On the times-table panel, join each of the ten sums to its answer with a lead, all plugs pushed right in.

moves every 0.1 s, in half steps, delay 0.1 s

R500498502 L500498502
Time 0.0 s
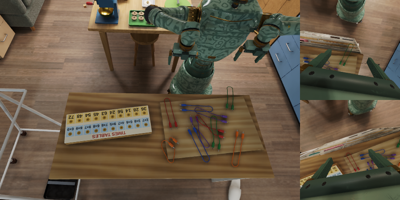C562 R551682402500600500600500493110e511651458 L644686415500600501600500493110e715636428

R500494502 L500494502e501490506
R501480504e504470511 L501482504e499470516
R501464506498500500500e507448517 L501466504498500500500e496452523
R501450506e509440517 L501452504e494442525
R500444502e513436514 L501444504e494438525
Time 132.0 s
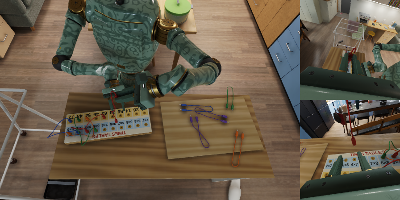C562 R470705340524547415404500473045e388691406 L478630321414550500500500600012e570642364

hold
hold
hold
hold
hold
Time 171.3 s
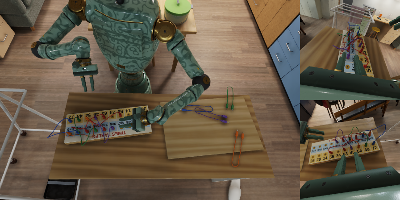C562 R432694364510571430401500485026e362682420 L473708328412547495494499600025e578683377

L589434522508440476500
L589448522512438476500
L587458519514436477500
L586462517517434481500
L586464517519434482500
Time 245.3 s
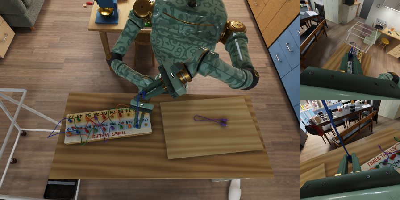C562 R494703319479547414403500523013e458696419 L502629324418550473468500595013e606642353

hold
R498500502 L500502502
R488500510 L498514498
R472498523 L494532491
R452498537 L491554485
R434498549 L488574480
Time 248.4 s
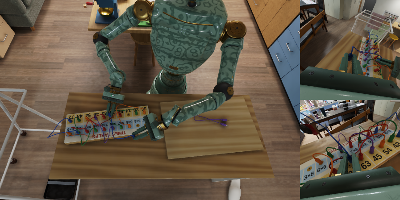C562 R456724342480546413403500523013e435694455 L491694306418550472468500595013e598677357

R513498504
hold
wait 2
R500500500
R500500500498500498500
R500502500
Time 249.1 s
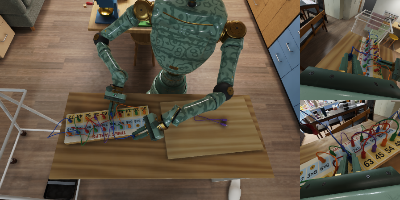C562 R457724342480545413403501523013e436695455 L491694306418550472468500595013e598677357

R500506500
R502508500
R500510500
R500510502
R500512502
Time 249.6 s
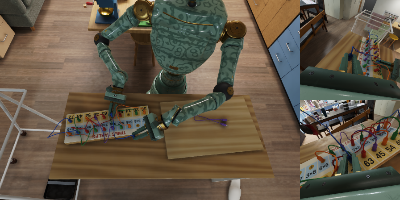C562 R457725342480545413403501523013e436695455 L491694306418550472468500595013e598677357

R502514500
R502516500
R500518500
R500522500
R500526500
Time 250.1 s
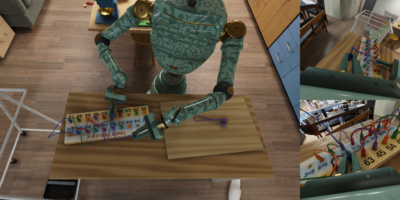C562 R457727342479543412403501523013e437697455 L491694306418550472468500595013e598677357

R500528500
R500528500
R502530500
R502532500
hold
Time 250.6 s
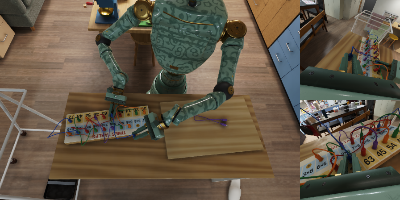C562 R457728342479542412403501524013e437697455 L491693307418550472468500595013e598677357

hold
R500518500
R500506500508500497512
R502502500
hold
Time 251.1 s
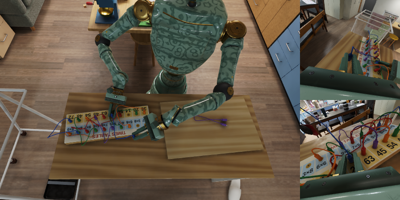C562 R457729342480545413403502524025e437697455 L491694306418550472468500595013e598677357

R500496502
R501496504 L500502500
R503488516 L497516496
R506474531502500502500 L495532493
R504452546506500499500 L494552489
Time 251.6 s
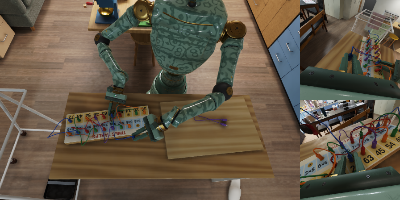C562 R458725346479546413403501524025e435695457 L490698305418550472468500595013e596678358

R500434555514500498500 L492570491498502502500
R493414560522500496500 L497584515498510502500
R488406559527500493500 L504582544500518500500e508554523
R490410557529500493500 L515562574500524500500e536554518
R490420548526500495500 L521536594500528500500
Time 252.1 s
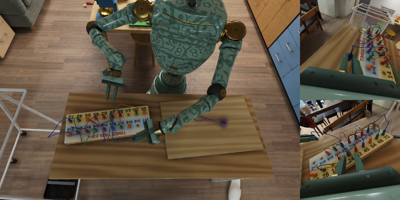C562 R456703361482563424403501524025e426677463 L490718313415549482480500598013e597690363

R492438536520500496500 L521522592500526500500
R494460525514500498500 L514518579500522500500
R496480513508500499500 L504516556502518500500
L499514537502514500500
L497508519
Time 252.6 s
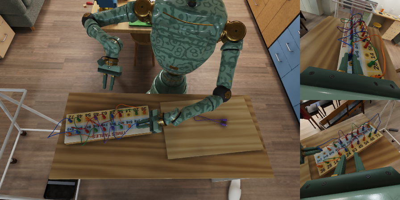C562 R455694367483571431403500524025e424670463 L493723331413549499499500600013e605696365

R502498500 L499500506500502500500
hold
hold
L502500500
L505502503
L505502505498500502500
